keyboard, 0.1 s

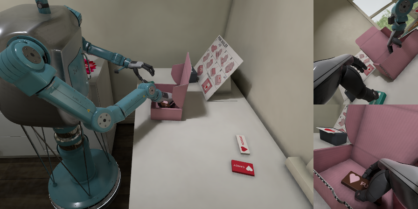R 66 673 866, 1 92 39, 99 -8 14, 42, tips 16 16 124, 21 70 125, 4 76 126. L -48 611 1066, 62 77 -19, -73 64 22, 70, tips 15 -4 124, 21 -89 125, 4 -90 125. Base. Camera 1446, 1 61 79, 100 -2 0

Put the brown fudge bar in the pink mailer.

L> z20
